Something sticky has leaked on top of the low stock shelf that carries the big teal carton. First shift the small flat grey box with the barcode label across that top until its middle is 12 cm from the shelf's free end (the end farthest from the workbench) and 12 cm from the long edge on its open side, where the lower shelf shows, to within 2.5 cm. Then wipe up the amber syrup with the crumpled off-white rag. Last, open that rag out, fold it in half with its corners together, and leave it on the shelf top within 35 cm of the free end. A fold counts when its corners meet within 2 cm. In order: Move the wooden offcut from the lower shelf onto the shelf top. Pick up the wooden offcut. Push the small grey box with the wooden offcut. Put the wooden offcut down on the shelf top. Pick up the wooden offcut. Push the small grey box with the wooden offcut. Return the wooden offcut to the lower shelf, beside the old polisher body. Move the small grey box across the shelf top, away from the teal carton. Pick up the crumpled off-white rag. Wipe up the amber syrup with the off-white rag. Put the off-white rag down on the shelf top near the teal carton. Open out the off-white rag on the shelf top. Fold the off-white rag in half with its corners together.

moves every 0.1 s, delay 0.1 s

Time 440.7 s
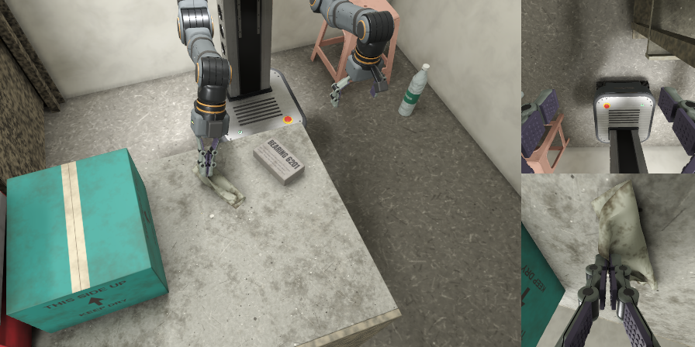C557 R470689375488588454592528529001e456664476 L566690433500600500406500467106e550660508

hold
R499500501501497497500
R498502500502494494500
R497504500503490491500
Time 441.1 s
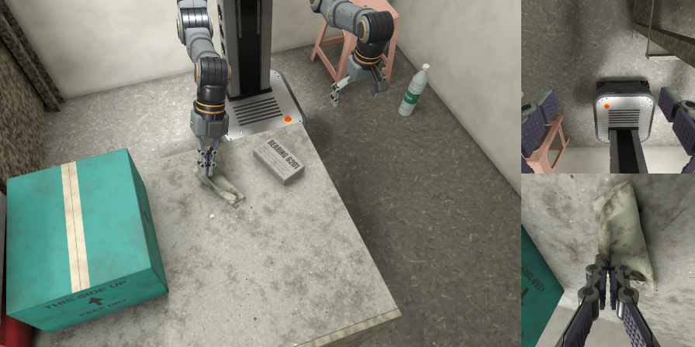C557 R470689375490588454592526530001e456664476 L566690433500600500406500467106e550660508

R497505500504488489500
R497505500505487488500
R498505500505486488500
R498505500506486488500
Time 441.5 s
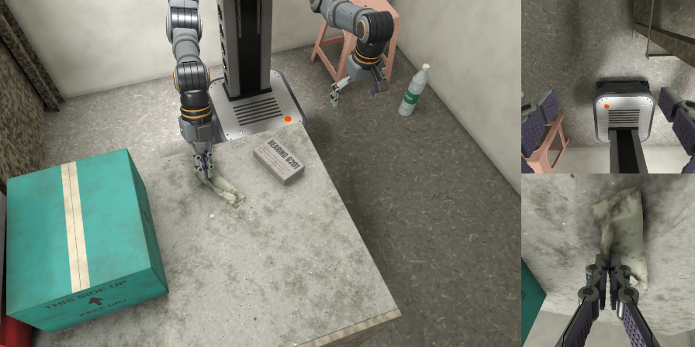C557 R469691374508591459589513545001e449663474 L566690433500600500406500467106e550660508

R499505501507486489500
R499505501507486489500
R500505501507486489500
R500504502506488490500
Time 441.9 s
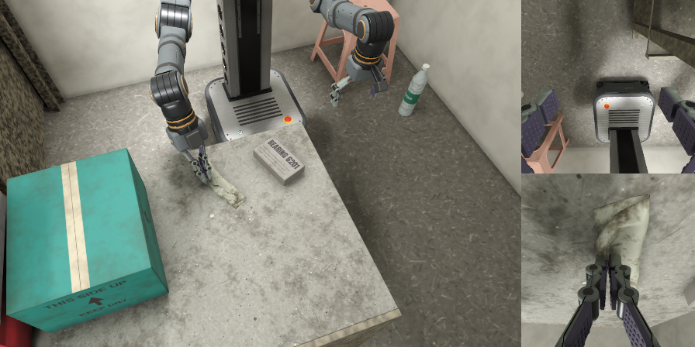C557 R468694374527592470580496560001e443658471 L566690433500600500406500467106e550660508

R501502502505490493500
R501501502503494496500
hold
hold
